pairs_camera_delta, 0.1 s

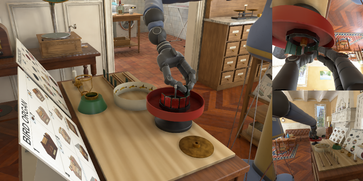R 184 -11 852, 36 84 -42, 91 -21 36, 0, tips 0 -11 175, 15 9 178, -15 9 177. Camera 493, 0 -91 -42

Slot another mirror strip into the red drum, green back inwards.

position x=+0 y=+5 z=+2 rotation rx=+0.0 ry=+0.2 rz=+0.2 thumb thumb_x=+0 thumb_y=+28 thumb_z=-16 index index_x=+0 index_y=-23 index_z=-12 middle middle_x=+0 middle_y=-22 middle_z=-11
